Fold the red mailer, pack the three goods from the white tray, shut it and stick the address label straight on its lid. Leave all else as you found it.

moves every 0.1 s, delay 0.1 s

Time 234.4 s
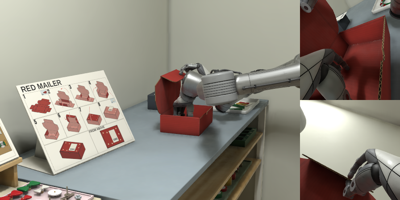C513 R529579710402517508483402501000t519544622i520565624m507549568r489547560e630596779 L533627688500600501535501406059t510500633i516397635m507453580r489457571e551567577

R497507500
Li500507501
hold
R498506500t503513493i501485494
Lt502486502
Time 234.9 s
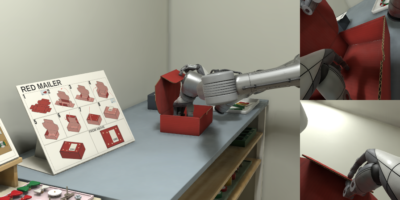C513 R528579710402517507483402501000t519544622i519565624m507549568r489547560e631596779 L533627688500600501535500406059t510500633i516397635m507453580r489457571e551567577

Rt502511494i501487495
R499503500499500496500t501505497i501494498
R501500500499501492500t500499500i501500500
R502496499499501490500 Li501507501
R503493499499500489500t500499500i501500500 Li501507501
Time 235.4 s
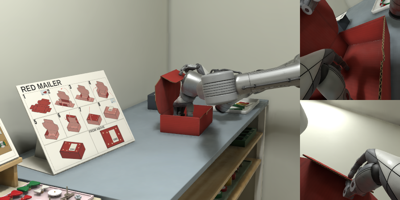C513 R529579710403523508477403502000t519544622i520567624m507549568r489547560e631595780 L533627688500600500535500406059t510500634i516398635m507453580r489457571e551567577

R503489499499500487500t500498500i500500499
R502486499499500485500t500497500i500501499e493478506
R500482499498500482500t499493500i499504499m500499502r500499502e489471506 Lt502486501
R499479501498500481500t498488500i498508499m500499506r500497506e488465506
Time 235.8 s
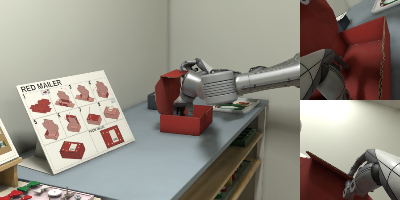C513 R530575710409541507459409503001t518542622i520568624m507548568r489547560e628587782 L532627688500600500535500406059t510500634i516398635m507453580r489457571e551567577

R504481510496501482500t498486500i497512499m500499506r500497507e496467509
R511484522493503483500t498486500i497512500m500500507r500498507e508470515
R519489534489505485500t498489500m500500506r500499505e521474520
R525491543486507486500i499503500m500500506e533475525
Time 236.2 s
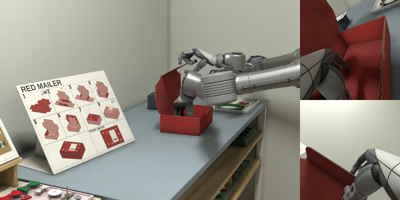C513 R534568718424565504436424514024t515525622i517582623m507547576r489544569e631574788 L532627688500600500535500406058t510500634i516398635m507453580r489457571e551567577

R527494547486507486500i500499500r500500502e542475527
R527495547487507486500i500498500e545471525 L501511499t502487501
R527499543491504484500i500498500e547465522 L501494498i501508501
R527504540495501480500e547460518 L501472498
